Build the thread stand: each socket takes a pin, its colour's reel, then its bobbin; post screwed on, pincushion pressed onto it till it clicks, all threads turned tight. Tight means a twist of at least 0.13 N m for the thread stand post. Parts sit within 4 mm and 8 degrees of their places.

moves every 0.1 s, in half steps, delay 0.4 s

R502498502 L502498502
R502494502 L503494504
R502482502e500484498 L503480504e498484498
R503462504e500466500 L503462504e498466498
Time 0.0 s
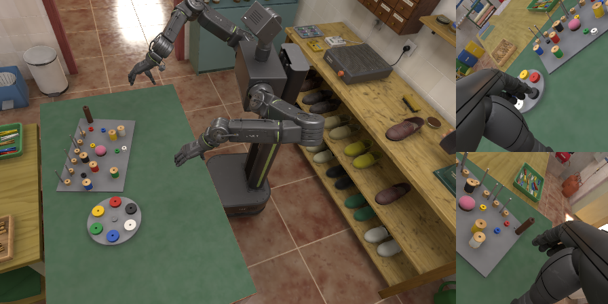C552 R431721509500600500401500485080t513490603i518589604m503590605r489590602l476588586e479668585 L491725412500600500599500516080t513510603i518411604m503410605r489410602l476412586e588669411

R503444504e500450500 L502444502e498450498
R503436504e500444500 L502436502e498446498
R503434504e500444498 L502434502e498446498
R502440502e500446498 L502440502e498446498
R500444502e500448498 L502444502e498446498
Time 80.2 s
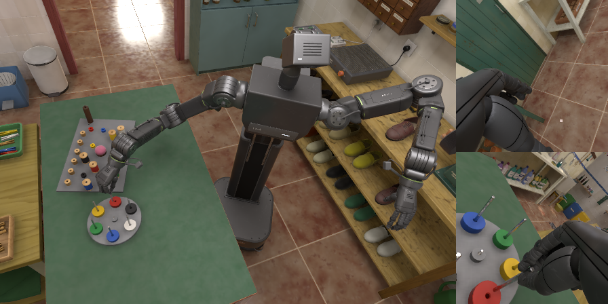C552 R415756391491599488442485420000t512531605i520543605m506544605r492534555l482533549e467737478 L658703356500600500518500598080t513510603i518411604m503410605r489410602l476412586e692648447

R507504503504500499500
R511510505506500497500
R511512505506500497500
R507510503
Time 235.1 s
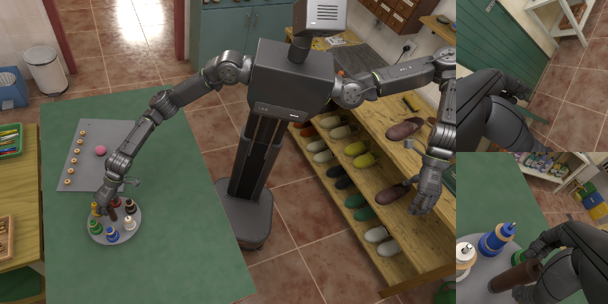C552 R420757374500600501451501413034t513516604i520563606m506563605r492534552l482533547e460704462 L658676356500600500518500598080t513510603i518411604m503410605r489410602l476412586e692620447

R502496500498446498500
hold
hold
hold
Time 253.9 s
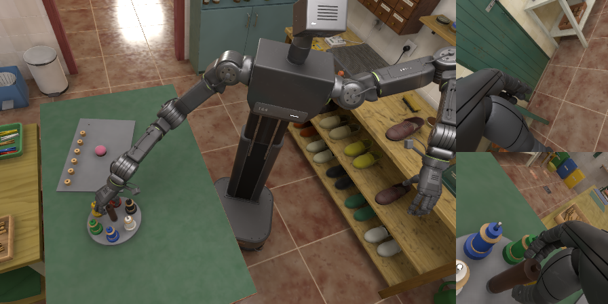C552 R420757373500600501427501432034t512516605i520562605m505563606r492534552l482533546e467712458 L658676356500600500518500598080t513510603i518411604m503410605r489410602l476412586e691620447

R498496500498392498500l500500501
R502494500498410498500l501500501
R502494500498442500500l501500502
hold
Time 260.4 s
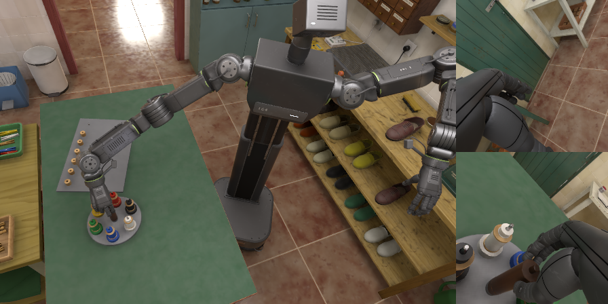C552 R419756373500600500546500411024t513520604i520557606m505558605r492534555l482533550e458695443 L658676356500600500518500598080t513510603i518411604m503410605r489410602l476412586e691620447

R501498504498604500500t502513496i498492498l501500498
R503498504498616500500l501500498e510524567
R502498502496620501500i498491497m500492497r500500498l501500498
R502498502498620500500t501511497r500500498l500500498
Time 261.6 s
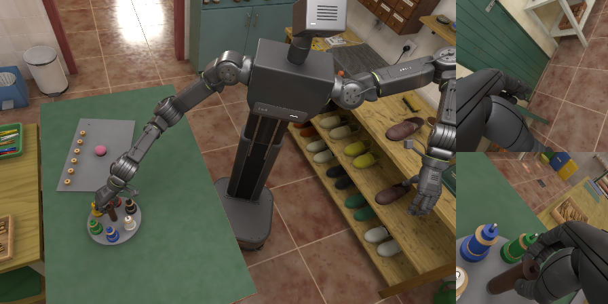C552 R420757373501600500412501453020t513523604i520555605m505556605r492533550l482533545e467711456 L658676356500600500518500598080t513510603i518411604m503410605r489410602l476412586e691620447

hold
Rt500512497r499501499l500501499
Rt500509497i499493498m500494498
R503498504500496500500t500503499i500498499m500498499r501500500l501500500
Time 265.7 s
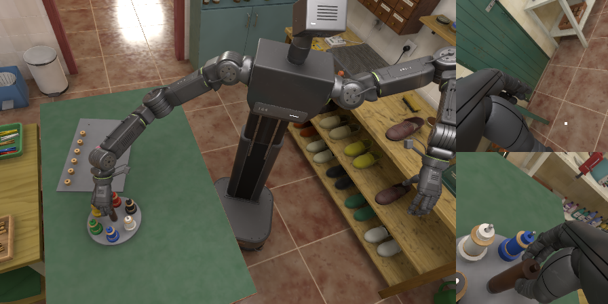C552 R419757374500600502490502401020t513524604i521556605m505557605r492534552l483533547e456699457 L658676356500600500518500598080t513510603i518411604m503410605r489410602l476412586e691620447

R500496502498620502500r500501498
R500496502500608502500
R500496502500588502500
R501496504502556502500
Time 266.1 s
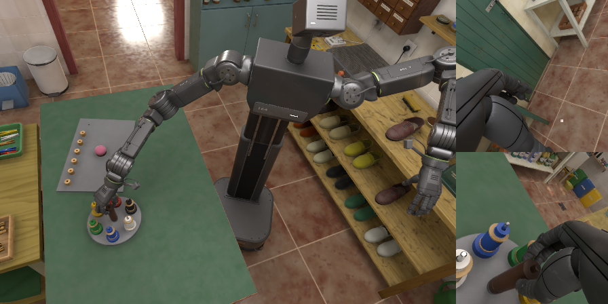C552 R420757373501600500428501431020t512524604i520556605m505557605r492533550l482533545e461705461 L658676356500600500518500598080t513510603i518411604m503410605r489410602l476412586e691619447

Rt502514496r500501499l500501499
hold
hold
R501498504500498500500t501511497i499493498m500494498
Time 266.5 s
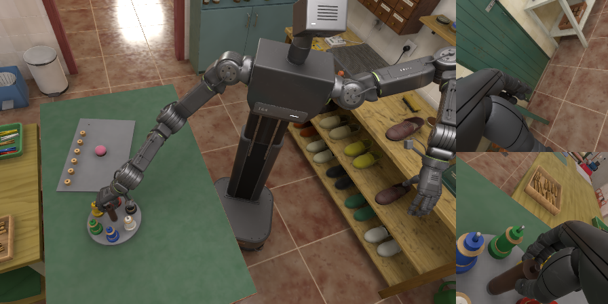C552 R420757373501600499402500480020t512524604i520556606m504557605r492534548l482534544e469712450 L658676356500600500518500598080t513510603i518411604m503410605r489410602l476412586e691619447

R501498504500494500500t500504499i500498499m500498499
R501498504500490500500t500499500i500501500m500501500
R501496504500484500500i500501500m500502500
R500498502500466500500t499498500i499502500m500502500
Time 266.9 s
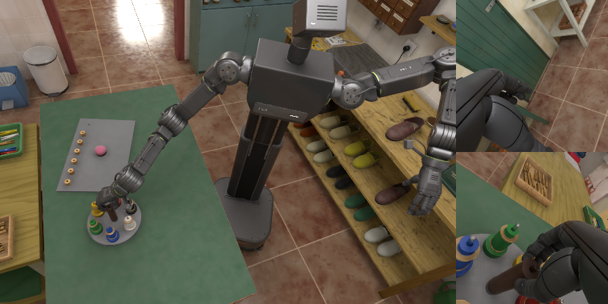C552 R420757373500600500400500491020t513524604i520556606m504556605r492535547l482535543e471712447 L658676356500600500518500598080t513510603i518411604m503410605r489410602l476412586e691619447

R500498502500442500500t499498500i499502500m500502500
R500500502500414500500t499495500i500505500m500504500r500500501l500500501
R501498504500394500500i500503500m500503500r500498503l500498502
R501498504500382498500r500499505l501498503
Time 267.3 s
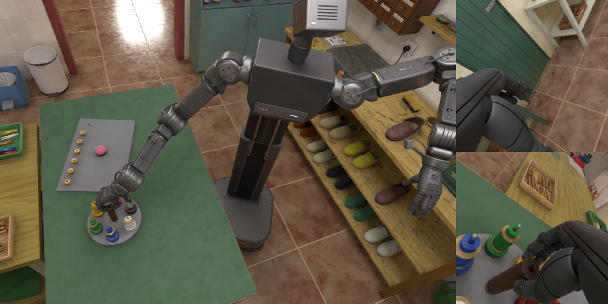C552 R420757373500600500401500485024t513522605i521558606m504558605r492535547l482535543e470712448 L658676356500600500518500598080t513510603i518411604m503410605r489410602l476412586e691619447

R500498502500378498500m501500500l501498503
R498498502500376498500r500500502l500500504
R496498503498376498500r500500502l500500503
R494496503498376498500
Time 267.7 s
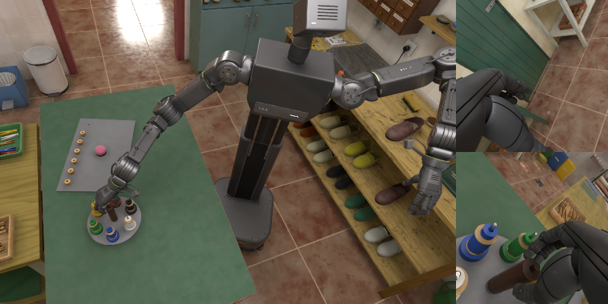C552 R420757373500600501421500439032t512518605i520562606m505562605r492534549l482534545e465709457 L658676356500600500518500598080t513510603i518411604m503410605r489410602l476412586e691619447

R496494501496380499500r500500502l500500501
R500494500496392499500l500500501
R502496500496410499500r500500502
R502496500498442500500
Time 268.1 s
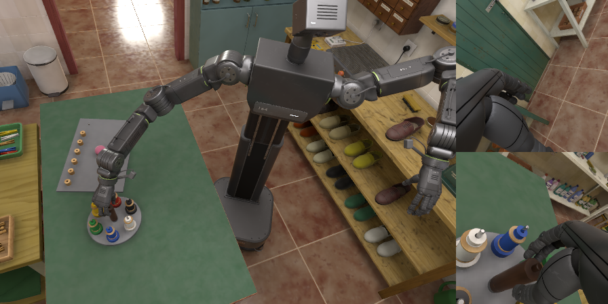C552 R420757374500600502474502404032t512517605i520562606m505562605r492534553l482533548e457699461 L658676356500600500518500598080t513510603i518411604m503410605r489410602l476412586e692620447

hold
hold
hold
R501498504500500500500
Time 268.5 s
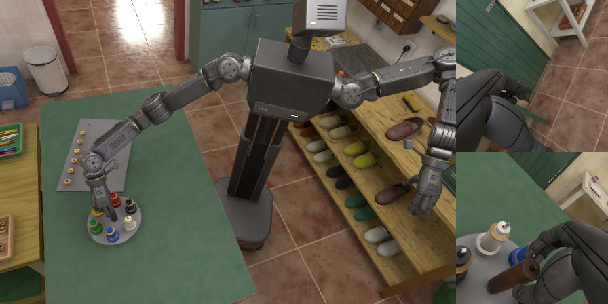C552 R419757373500600500542500409032t512517605i520562606m506562605r492534555l482533550e457696446 L658676356500600500518500598080t513510603i518411604m503410605r489410602l476412586e691619447

hold
hold
R502498502500504500500t500503500i500496500m500497500
R502498502500506500500t500506500i500494500m500495500
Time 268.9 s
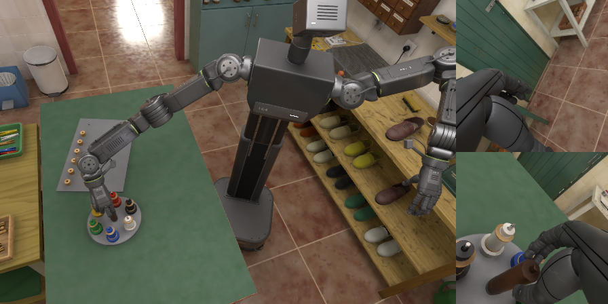C552 R419757373500600500549500413032t512517605i520562606m506562605r492534556l482533550e457694441 L658676356500600500518500598080t513510603i518411604m503410605r489410602l476412586e691619447

R500498502500508500500i500494500m500495500
R501498504500510500500t500505500i500493500m500495500
R500498502500514500500t500501500i500498500m500499500
R501498504500520500500t501506498i499496498m500497498r500500499
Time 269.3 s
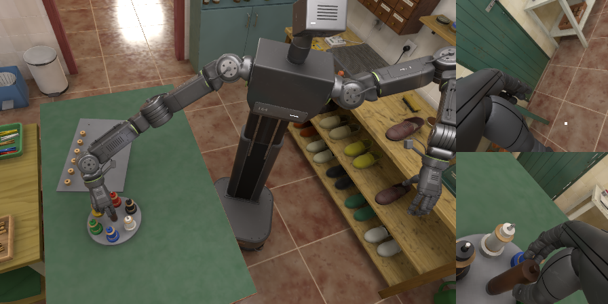C552 R419757373500600500548500412029t512518605i520560606m505560605r492534556l482533550e457694441 L658676356500600500518500598080t513510603i518411604m503410605r489410602l476412586e691619447

R501500504500538500500t502512496i499493497m499494497r500500497l501500498
R501500504500558500500t502516495i499492497m499493497
R501498504500584502500t502514496i499492498r500500497l501500498
R502498502498604500500l500500498
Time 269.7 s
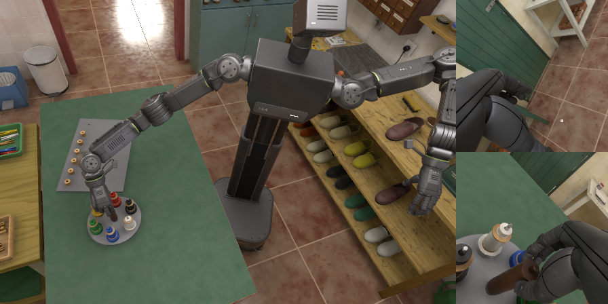C552 R419757373500600500542500409023t512521605i520556606m506557606r492534556l482533550e457695444 L658676356500600500518500598080t513510603i518411604m503410605r489410602l476412586e691619447

R502498502498614500500i498491498r500500498l500500498
R504498501496618501500r500500498l500500498
R504498501498620502500
R502498500498620502500r500500498l500501498
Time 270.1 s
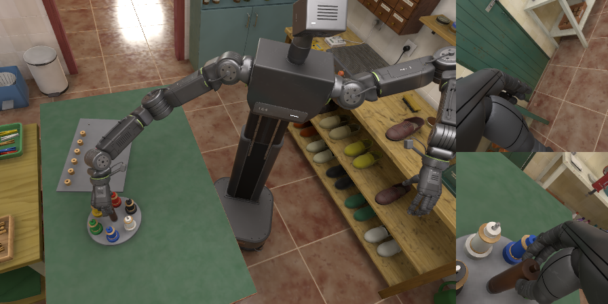C552 R419757374500600502506502400020t513524604i521556605m505557605r492534552l483533548e456697454 L658676356500600500518500598080t513510603i518411604m503410605r489410602l476412586e691619447

R500496502498608502500
R500496502498590502500
R500496502500558502500r499501498l500501499
hold
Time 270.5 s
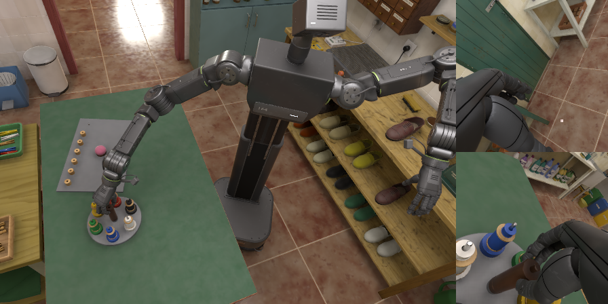C552 R420757373501600501441501419020t512524604i520556606m504557605r492533550l482533545e457700462 L658676356500600500518500598080t513510603i518411604m503410605r489410602l476412586e691619447

hold
Rt501508498i499493498m501496499r500501499l500501499
hold
Rr500501499
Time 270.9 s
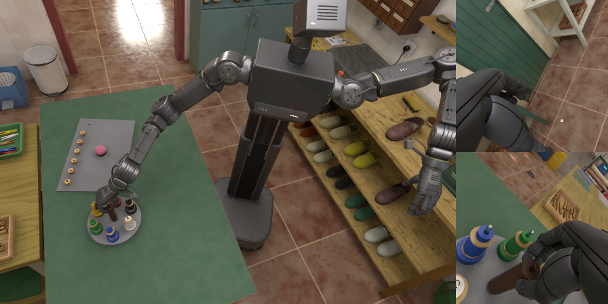C552 R420757373501600500411500455020t512524604i520556606m505557605r492534549l482534544e464707457 L658676356500600500518500598080t513510603i518411604m503410605r489410602l476412586e691619447

Rr500501500
R503496504
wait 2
Rt501510497m500494498
Rt501511497i498492498
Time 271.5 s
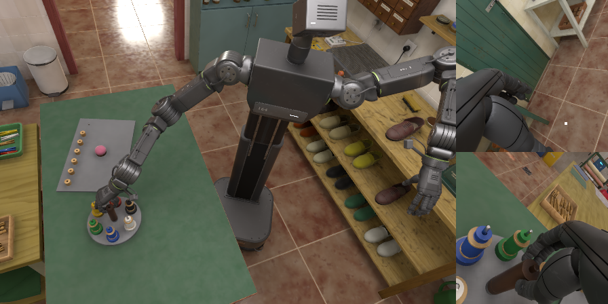C552 R420757373500600500409500458021t512523604i520556606m505557605r492536547l482536543e464708456 L658676356500600500518500598080t513510603i518411604m503410605r489410602l476412586e691619447

Rt502513497i498491498
Ri498491497m500493497
R501496504500502500500t502521493i498486496m499489496
R501496504500506500500t503528488i498482494m499485494
R501496504500508500500t503529487i498482493
R503496504500510500500t504530487i497481493m500484494
R503496504498512500500m500484493
R503496504498516500500
R503496504500526500500
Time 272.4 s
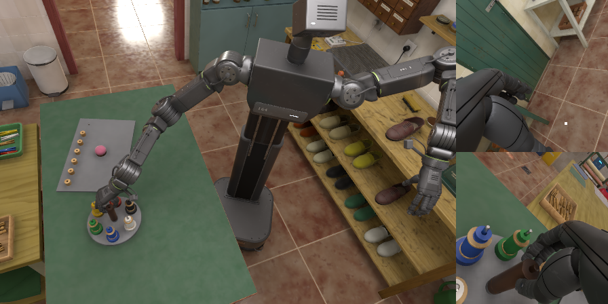C552 R420757373500600500409500459019t513524604i520555606m505556605r492536547l482536543e464708456 L658676356500600500518500598080t513510603i518411604m503410605r489410602l476412586e691619447

R503496504500540500500
R504496499500550500500e506496457
R502496502500548500500e477468465
R501496504500532500500
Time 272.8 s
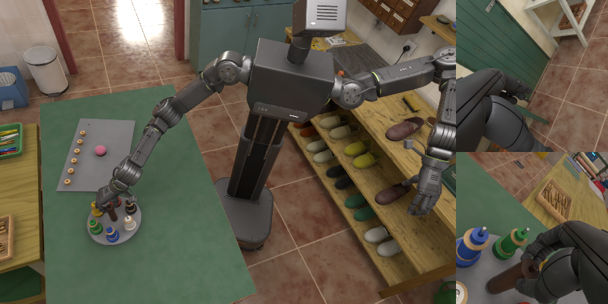C552 R420757373500600500406500467019t512524604i522555606m506556605r492536547l482536543e465709455 L658676356500600500518500598080t513510603i518411604m503410605r489410602l476412586e691619447

R501496506500516500500
hold
hold
hold
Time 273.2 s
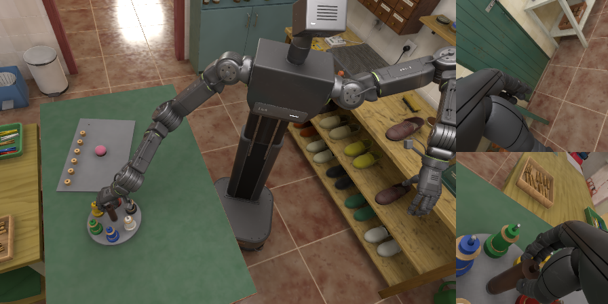C552 R420757373500600500400500492018t511524604i521555605m506556605r492536547l482536543e466708449 L658676356500600500518500598080t513510603i518411604m503410605r489410602l476412586e691619447

R503496504500498500500t503518495i497490497m499491497
R503496504500494500500t500502500i500499500m500499500
R503496504500490500500t500499500i500501500m500501500e491492507
R503498504500484500500t500499500i500501500m500501500
R501498504500466500500t500498499i500501499m500502499
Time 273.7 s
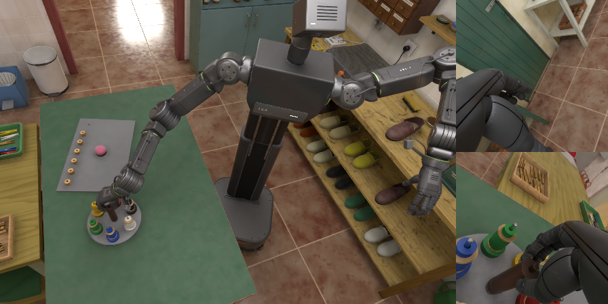C552 R420757373500600500400500496019t512524604i522555605m506556605r492536547l482536543e464706448 L658676356500600500518500598080t513510603i518411604m503410605r489410602l476412586e691620447

R500498502500442500500t500497499i500501499m500502499
R500498502500412500500t500494500i499505500m500506500r500499502l500499501
R500498502500392500500i499505499m499504500r500498505l500498504
R501498504500378498500i498503500m499501500r500500504l500499503
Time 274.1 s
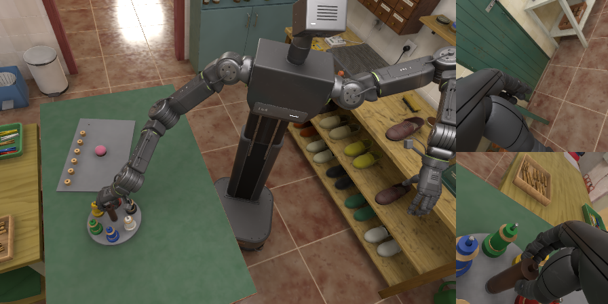C552 R420756373500600500400500491023t512522605i522558606m506559606r492536547l482536543e462705450 L658676356500600500518500598080t513510603i518411604m503410605r489410602l476412586e691620447

R501498504500374498500t500499500r500500502l501499504
R499496504498378498500i499499500r500500502l501499503e463436511
R494496503496386501500i500499500l500499503
R492494501496388501500r500500502
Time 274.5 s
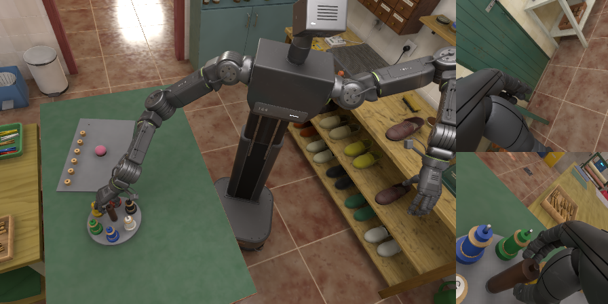C552 R420757373500600501414501449033t512517604i521562605m506563605r492534549l482534544e457700458 L658676356500600500518500598080t513510603i518411604m503410605r489410602l476412586e691620447

R494496501498384498500r500500502
R500496498498388498500l501500501
R504496497496400499500
R506496499496428499500r500500501
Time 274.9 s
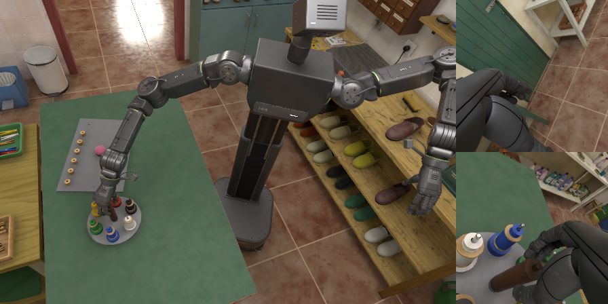C552 R420757374500600502469502405033t512517604i520562605m505563605r492534553l482533548e451690462 L658676356500600500518500598080t513510603i518411604m503410605r489410602l476412586e692620447

R504496501498460500500
hold
hold
hold
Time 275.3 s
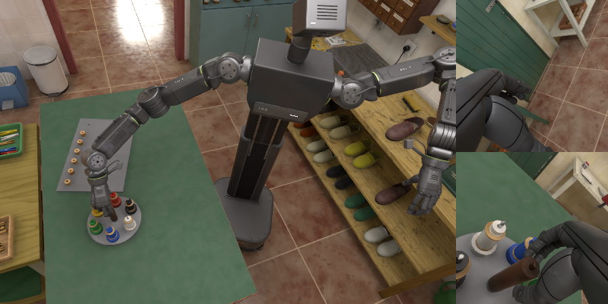C552 R419757374500600501533501406033t512516604i520562605m505562605r492534555l482533550e454692449 L658676356500600500518500598080t513510603i518411604m503410605r489410602l476412586e691620447

hold
hold
hold
R502500500
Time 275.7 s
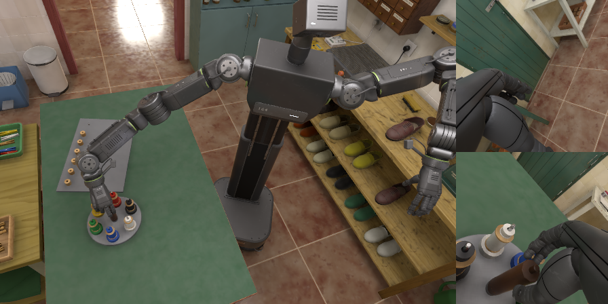C552 R419756373500600500549500413033t512516604i520562605m505562605r492534555l482533550e455692443 L658676356500600500518500598080t513510603i518411604m503410605r489410602l476412586e691619447

hold
hold
hold
R500498502500504500500t501503500i500497500m500497500
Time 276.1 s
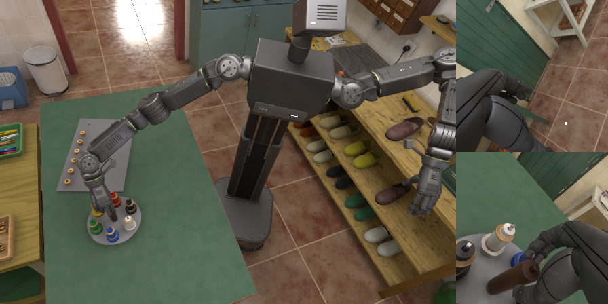C552 R419756374500600500549500413033t512516604i520562605m505562605r492534555l482533550e455692443 L658676356500600500518500598080t513510603i518411604m503410605r489410602l476412586e691619447

R500498502500506500500t501505500i500495500m500495500
R500498502500508500500i500495500m500495500
R500498502500510500500t500504500i500495500m500495500
R501500504500514500500t500503500i500495500m500495500e493498521
R501500504500520500500t500499500i500499500m500499500
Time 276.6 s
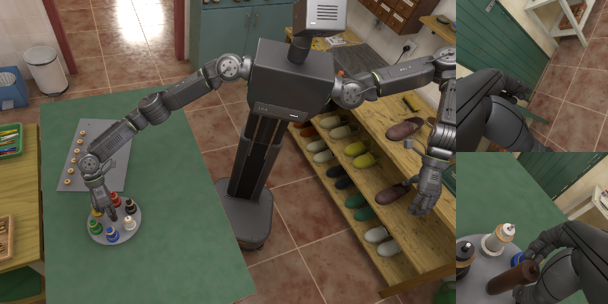C552 R419757373500600500548500413032t512517604i520561605m505562605r492534555l482533550e455692442 L658676356500600500518500598080t513510603i518411604m503410605r489410602l476412586e691619447

R501500504500536500500t500505499i499497499m500497499
R501500504500556500500t501511497i499495498m500495497r500500498l500500498
R501500504500580500500t501514496i499493498m499493497
R501498504500598500500m499493497r500500498
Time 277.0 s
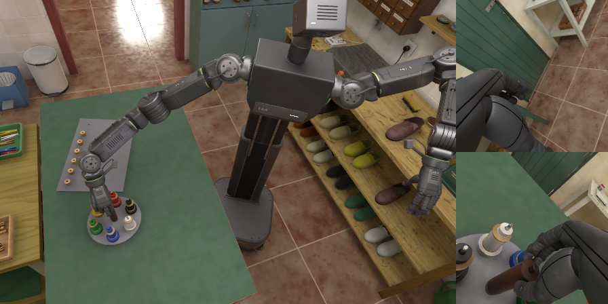C552 R419757373500600500544500410023t513521604i520557606m505557606r492534555l482533550e455692445 L658676356500600500518500598080t513510603i518411604m503410605r489410602l476412586e691619447

R505498503498606500500i498491498m500492498r500500498l501500498e486482557
R504498501496608501500r500500498
R504498501496612501500m500491497r500500498l501500498e515530518
R502498502498616500500r500500498l500500498
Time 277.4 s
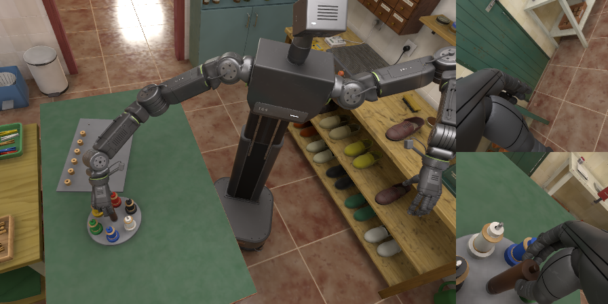C552 R419757373500600501515501401020t513523604i521556605m505557605r492534554l482533549e452691455 L658676356500600500518500598080t513510603i518411604m503410605r489410602l476412586e691619447

R500498502498612502500
R500498502498600502500r500500498l500500498
R500496502499572504500
R501496504500540502500
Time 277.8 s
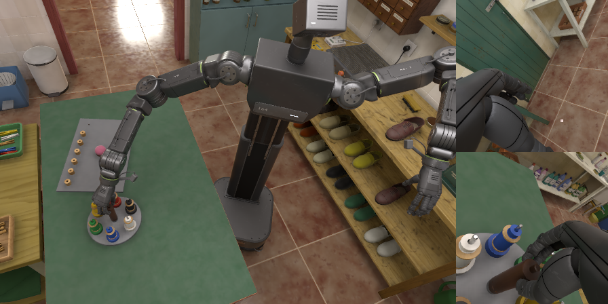C552 R420757373501600501461502408020t512524604i520556605m506557605r492534552l483533547e451690462 L658676356500600500518500598080t513510603i518411604m503410605r489410602l476412586e691619447

Rt502512497r500501498l500501499
hold
hold
hold
